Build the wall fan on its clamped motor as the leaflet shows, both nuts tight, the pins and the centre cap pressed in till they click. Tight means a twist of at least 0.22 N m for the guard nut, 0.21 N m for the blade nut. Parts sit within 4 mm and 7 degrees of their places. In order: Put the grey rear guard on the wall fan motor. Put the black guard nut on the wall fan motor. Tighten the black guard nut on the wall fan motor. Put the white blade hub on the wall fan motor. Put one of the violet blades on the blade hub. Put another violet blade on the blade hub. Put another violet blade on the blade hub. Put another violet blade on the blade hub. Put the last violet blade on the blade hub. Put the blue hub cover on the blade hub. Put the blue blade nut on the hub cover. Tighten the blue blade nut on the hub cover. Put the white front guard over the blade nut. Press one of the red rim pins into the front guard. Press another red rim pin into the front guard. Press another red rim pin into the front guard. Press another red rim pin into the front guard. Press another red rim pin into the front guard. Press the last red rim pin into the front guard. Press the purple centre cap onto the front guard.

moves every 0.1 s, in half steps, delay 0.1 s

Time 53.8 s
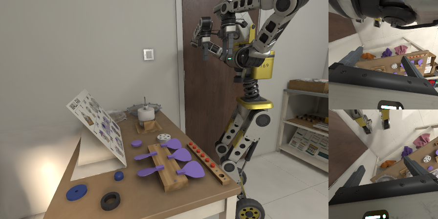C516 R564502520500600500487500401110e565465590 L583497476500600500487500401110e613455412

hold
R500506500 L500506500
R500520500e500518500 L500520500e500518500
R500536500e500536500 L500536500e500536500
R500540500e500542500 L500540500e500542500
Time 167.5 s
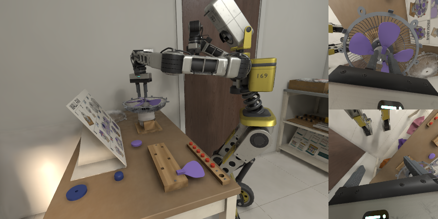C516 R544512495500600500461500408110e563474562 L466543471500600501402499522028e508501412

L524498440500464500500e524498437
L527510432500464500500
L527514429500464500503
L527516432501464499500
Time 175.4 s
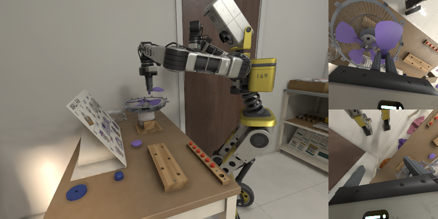C516 R544512495500600500461500408110e563474562 L477537471500600499556499417013e510499406

L479536568501492501500
L488550538
L496550510
L499532499
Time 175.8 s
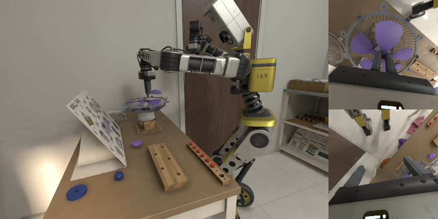C516 R544512495500600500461500408110e563474562 L473545483499600499560500420013e506500420

L500512497500498500500
L500502500
L500500500
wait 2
L501504499500504500500
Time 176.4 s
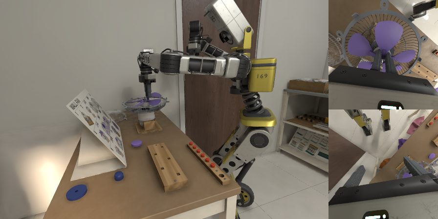C516 R544512495500600500461500408110e563474562 L473548483499600500560500420013e506502419

L501508499500506500500
L501514499
L501520499
L500522500
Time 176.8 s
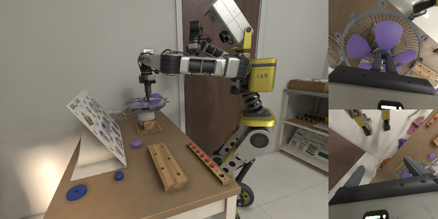C516 R544512495500600500461500408110e563474562 L473550483499600500558500419013e506503419

L500518500
L500510500
hold
hold
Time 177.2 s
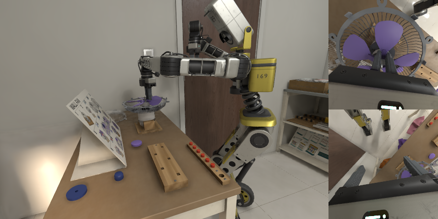C516 R544512495500600500461500408110e563474562 L473553483499600500558500419013e506505419

hold
L500500500500500500515
hold
hold
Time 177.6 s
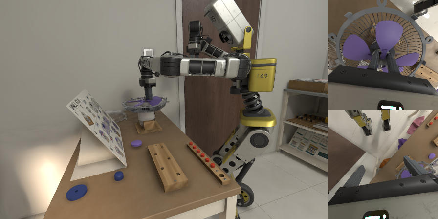C516 R544512495500600500461500408110e563474562 L473553483499600500558500419028e506505418

L500500500
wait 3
L500474500
L498446496e502472504
L491436478499502504500e505466491
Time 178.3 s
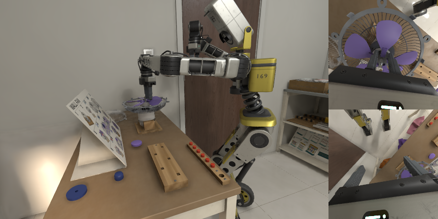C516 R544512495500600500461500408110e563474562 L473547482499600500558500419028e506502419

L483444451495504509500e511474471
L473464421493506510500e516484452
L465484403495506511500
L462494395495504511500
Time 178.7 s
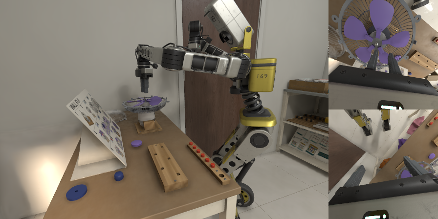C516 R544512495500600500461500408110e563474562 L468539469492600496555501417028e508498412

L464494396493504510515
L464492396493506510500
L464492396495506511516
L465494395495504511500e531504447
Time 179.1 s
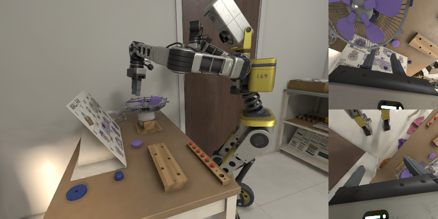C516 R544512495500600500461500408110e563474562 L460538446484598493552502414056e514500398

L464494396495504511515e530502454
L464492396495506511500e527504460
L462492395493506510500e529506464
L462492395495504511500e529504467
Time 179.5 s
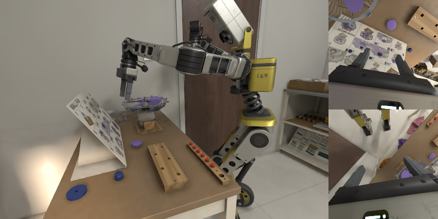C516 R544512495500600500461500408110e563474562 L451536420475596489547503412074e522501386

L464494396495504511500
L464492396493504513500
L464494396492504511500
L464492396493506510500
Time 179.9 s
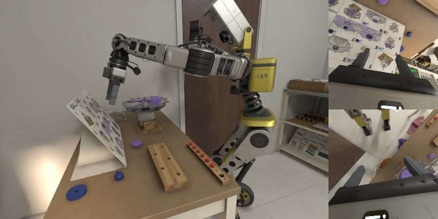C516 R544512495500600500461500408110e563474562 L444535399467593487545503411074e526503381

L464492396495506511500
L464492396495504511500
L464494396495504511500
L464500399493504513500
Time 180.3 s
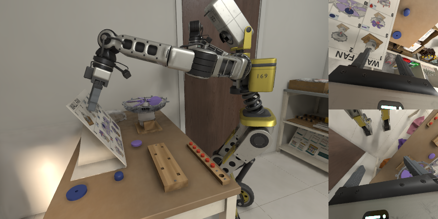C516 R544512495500600500461500408110e563474562 L434533373458589485540503409074e527504380

L464512402493506513500
L468540414493506513500
L474570431493504513500
L485604449492502509500e508532489
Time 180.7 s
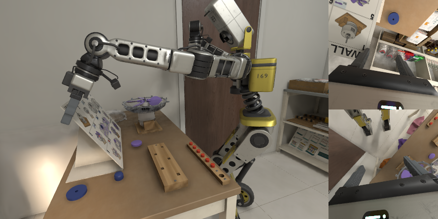C516 R545511496499600500461500408110e563474562 L428536356445582485535506406075e525506381

L491642463487502502500e514538483
L487660479487502499500
L493612504492504509500
L500596508493504510500
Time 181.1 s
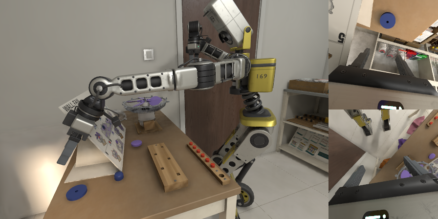C516 R543512495500600500461500408110e563474562 L426564351441578481533501405074e528514378

L499604504495506509500
L497590500496504507500
L500562500499502504500
L501532501
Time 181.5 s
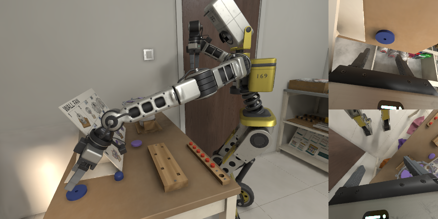C516 R543512495500600500461500408110e563474562 L426582351437575480530500405074e528520379

L501510501500500500500
hold
hold
L499500501
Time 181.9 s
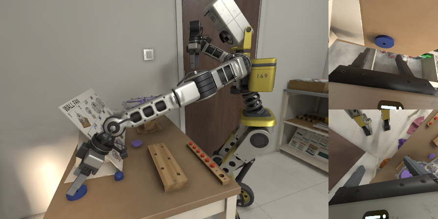C516 R544512495500600500461500408110e563474562 L426584351436574480530500405074e527522380

hold
L497512503
L497532506
L497540506
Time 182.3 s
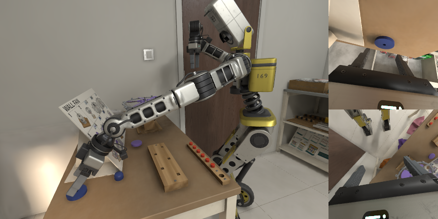C516 R544512495500600500461500408110e563474562 L425586352436575480530500405074e527522380

L497534503499500501500
L499522501
hold
hold
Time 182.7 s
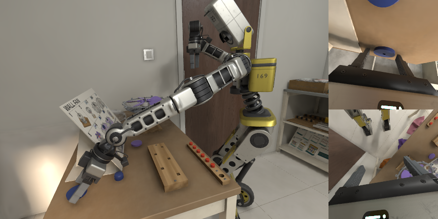C516 R544512495500600500461500408110e563474562 L425593353436574480529500404074e525526383

L499500499500500500460
L499500499500500500460
L503500497500500500460
L501500499500500500490
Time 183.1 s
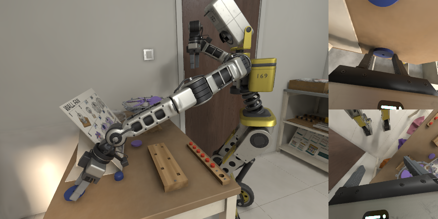C516 R544512495500600500461500408110e563474562 L425593352436574481529500404053e525527384

L500500497500500500490
L500500500500500500490
hold
L500500500
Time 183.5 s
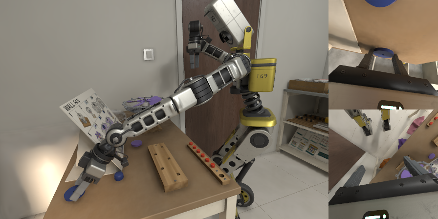C516 R544512495500600500461500408110e563474562 L425593352436574480529500404053e525527383

hold
hold
hold
L500472500
L499440501
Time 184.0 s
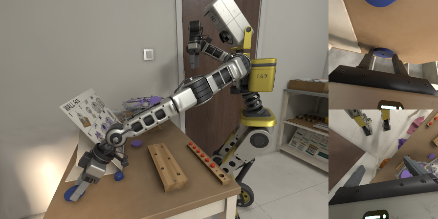C516 R544512495500600500461500408110e563474562 L425593352436574481529500404053e525527383

L500414500e519452471
L500402500e519450474
L501396499
L500394500
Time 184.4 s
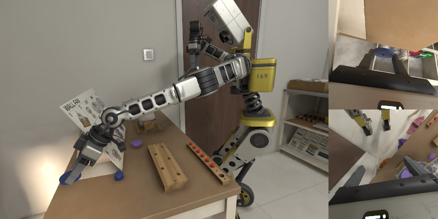C516 R544512495500600500461500408110e563474562 L425575352436574480529500404053e529517378

L500394500
L500396503
L503400514
L509404531
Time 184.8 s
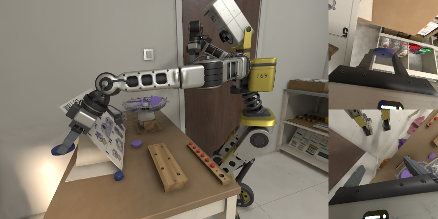C516 R544512495500600500461500408110e563474562 L425552352436574481529500404053e532511375

L517416552
L523434572
L526464589
L529490597
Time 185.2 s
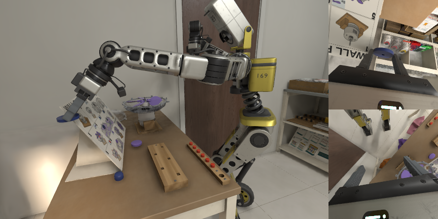C516 R544512495500600500461500408110e563474562 L429533363436574480529500404053e535508373

L530504601
L532508603
L532512603
L531512604
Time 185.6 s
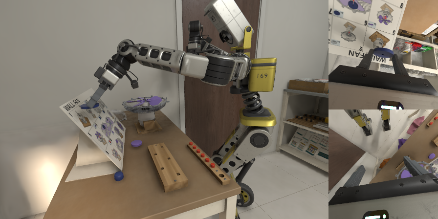C516 R544512495500600500461500408110e563474562 L436531385435574480530500405053e537509371

L532510603e483492515
L532508603e476490519
L530508601e472488523
L532508600e465494528
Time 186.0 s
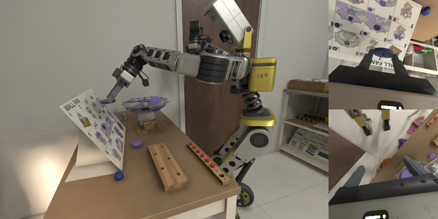C516 R544512495500600500461500408110e563474562 L444534410435574480530500404053e532507375

L532506600e461492535
L532510600
L532508600
L532508600
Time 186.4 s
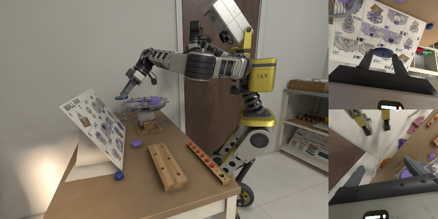C516 R544512495500600500461500408110e563474562 L451535430435574480529500404053e525506381

L532506600
L530506601e455486567
L532508603e456486574
L532506600e461488579
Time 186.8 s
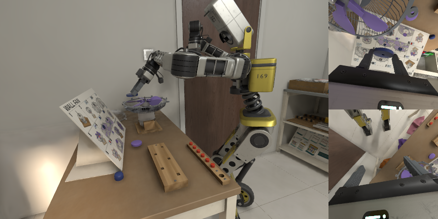C516 R544512495500600500461500408110e563474562 L458537452436574480529500404053e515504395

L533506598
L530508593
L520520566
L511530535
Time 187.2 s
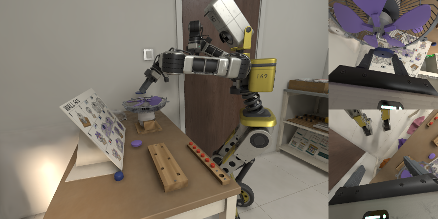C516 R544512495500600500461500408110e563474562 L465538474436574480530500404053e507502413

L505522513
hold
hold
L500500500
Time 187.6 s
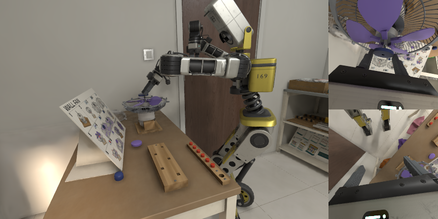C516 R544512495500600500461500408110e563474562 L467542479436574480529500404053e506504417

hold
hold
hold
L500500497
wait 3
L502504504
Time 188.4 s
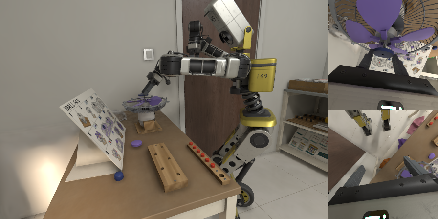C516 R544512495500600500461500408110e563474562 L467543478436574481529500404053e506504417

L503510506
L502516504
L501518501
L501516501
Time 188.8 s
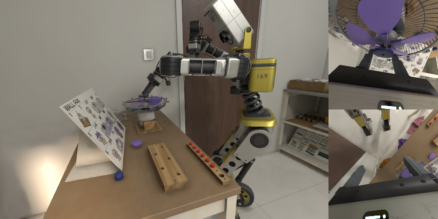C516 R544512495500600500461500408110e563474562 L467544479435573480530501404053e506505418

hold
hold
L501506501
L501494501
L500484500
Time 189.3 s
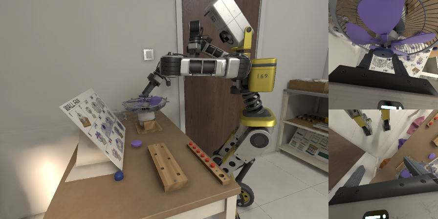C516 R544512495500600500461500408110e563474562 L467544479435573480529500404053e506505418

L500480500
L501492499
L500506500e500494503
L499510499
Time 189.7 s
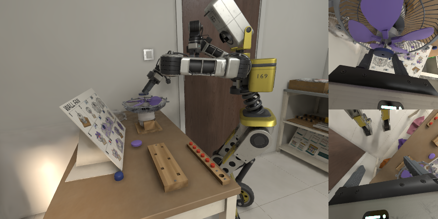C516 R544512495500600500461500408110e563474562 L467541479436574481529500404053e506504418

hold
hold
hold
L501504499499500501500
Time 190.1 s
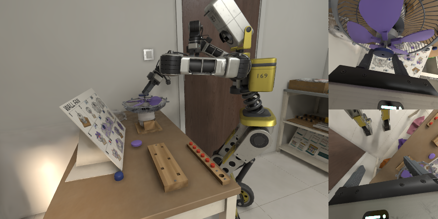C516 R544512495500600500461500408110e563474562 L467543479436574480529500404053e506504418

L503510497497500503500
L501512499
L500510500
hold
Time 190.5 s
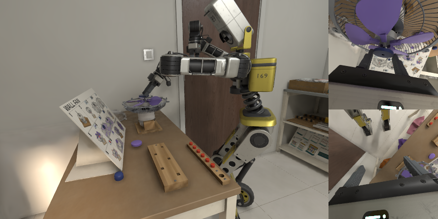C516 R544512495500600500461500408110e563474562 L467544479434573480529500404053e506504418

L499508501
hold
L499508499
L500508500
L501508499
L503508500
hold
L503508503
L502508504
